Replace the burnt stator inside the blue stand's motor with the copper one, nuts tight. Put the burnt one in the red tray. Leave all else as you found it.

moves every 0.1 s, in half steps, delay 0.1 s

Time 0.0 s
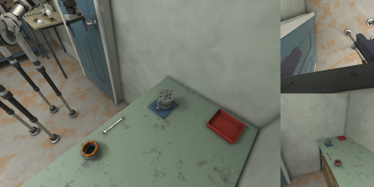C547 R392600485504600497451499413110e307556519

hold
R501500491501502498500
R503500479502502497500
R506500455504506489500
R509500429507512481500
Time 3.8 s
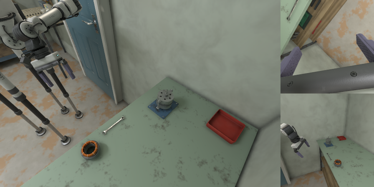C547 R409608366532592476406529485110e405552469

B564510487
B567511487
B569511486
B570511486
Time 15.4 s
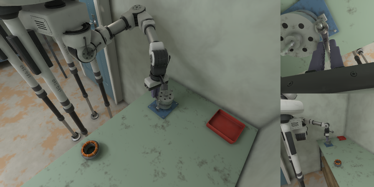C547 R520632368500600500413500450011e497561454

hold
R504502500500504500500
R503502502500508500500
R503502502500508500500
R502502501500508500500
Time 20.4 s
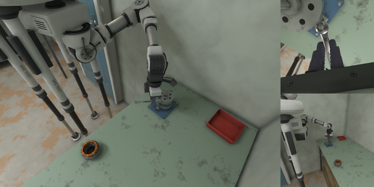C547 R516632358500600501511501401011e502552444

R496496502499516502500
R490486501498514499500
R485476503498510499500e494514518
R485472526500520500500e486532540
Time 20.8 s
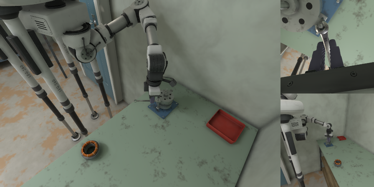C547 R515631358500600500504500400011e501552445

R492474558500536500500e464528560
R514482583501558498500e446522575
R540490598501578498500e439530576
R560500598503590499500e446536564
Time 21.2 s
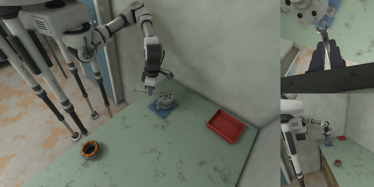C547 R514626369501600500476500403011e494557457

R574510588503590499500e463538543
R579520563504578500500e492538518
R577526539502560501500
R552526514502536501500
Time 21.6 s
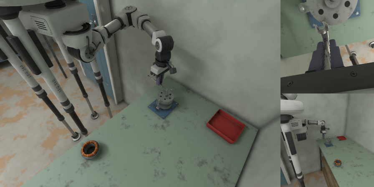C547 R529627387501600499423500436011e486566467

R526522499501518498500
R510512494
hold
hold
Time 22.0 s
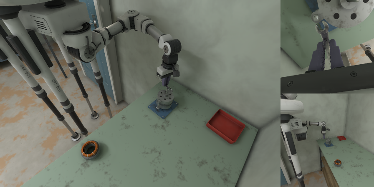C547 R537632389501600500413500451011e489569465

hold
R499498497502498501500
R500498496501494503500
R503498495
R504498493500498500500
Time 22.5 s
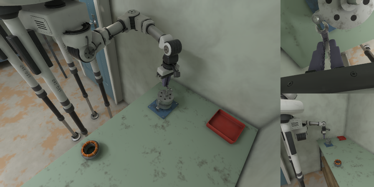C547 R537632388499600500414500448011e490569464

R507500492
R507500492
R508500491
R507500492
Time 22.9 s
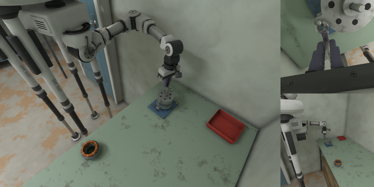C547 R538632387500600500415500448011e491569463

R506500494
hold
hold
R497500498500492500500
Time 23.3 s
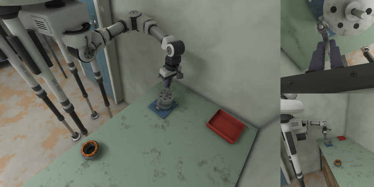C547 R539632386500600500415500448011e492569462

R496500495500482500500
R492500493500472500500
R490500489498462499500
R488500488497458501500
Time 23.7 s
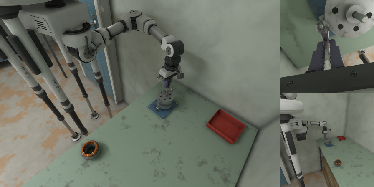C547 R539632386500600501421500438011e492568462

R489500487499458502500
R492500486499458502500
R492500486497460501500
R492500486498460499500
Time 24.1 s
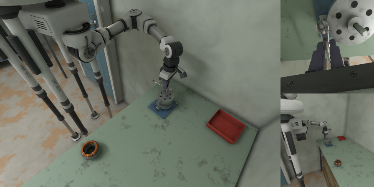C547 R537632383499600501444500417011e493567461

R493500484498460499500
R495500485497462501500
R497500485499462502500
R497500485500462500500
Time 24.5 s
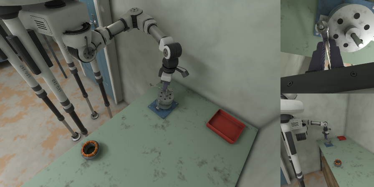C547 R535632381500600500470500404011e493565460

R497500485498462499500
R499500486497470501500
R500500488497478501500
R501500494498488499500
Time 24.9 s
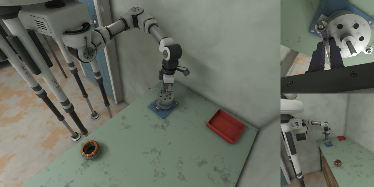C547 R535632378500600500497500400011e495564458

R500500496
hold
hold
R500500500500510500500
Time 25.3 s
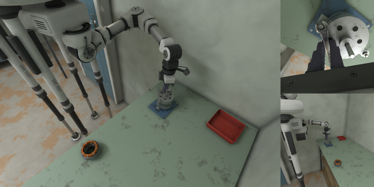C547 R535632378500600500503500400011e495564458

R499498502500516500500
R491486499
R484476500
R486474520500504500500
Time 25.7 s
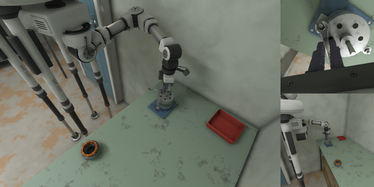C547 R534631378500600500497500400011e494563458

R497484545499506502500
R523508563499510502500
R548532572500514500500
R564552565502516501500
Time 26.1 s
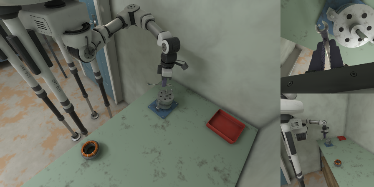C547 R534628386500600499492499400011e489563463

R569562552503516499500
R573568534501516498500
R572570519501514498500
R562562502501512498500e535546472
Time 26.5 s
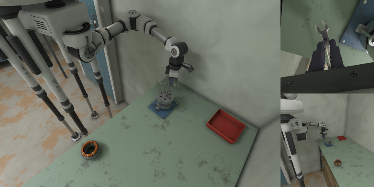C547 R549641397499600500480499402011e490571464

R545550487501508498500
R524538486
R509526493
R501512498
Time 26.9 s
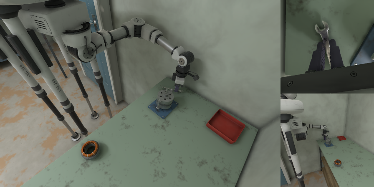C547 R559653396499600500474500403011e496579459

hold
hold
R501502498
R501504498
R500508500
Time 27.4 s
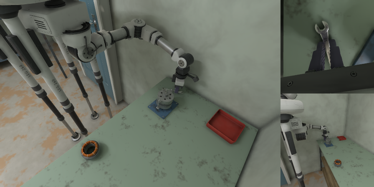C547 R559654396500600500474500403011e497580459

R500508500
R500508500
R500508500
R500500500
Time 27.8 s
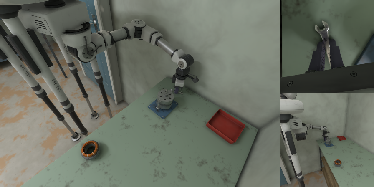C547 R559655396499600500474500403011e497580458

hold
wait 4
R500500500500500500511
hold
hold
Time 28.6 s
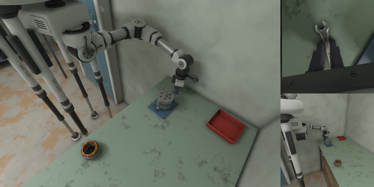C547 R559655396500600500474500403011e497580458

hold
hold
R500490500500504500500
R498476499500508500500
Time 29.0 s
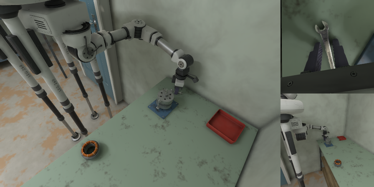C547 R559655396500600500474500404022e497580458

R498464496500530500500
R496458495500560500500
R493458491500582500500
R491460488500592500500
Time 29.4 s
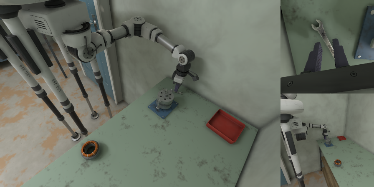C547 R559647396500600500445500417022e496577459

R489464487502596501500
R489468487502598501500
R490470485502598501500e500500500
R490472485500596500500e500500500
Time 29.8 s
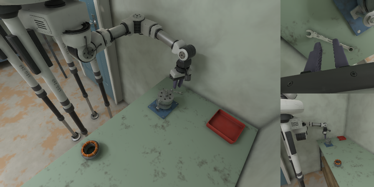C547 R556640393500600500403500475022e496573459

R489474487501596503500
R488474486502598501500
R489476484502598501500
R488476486500596500500
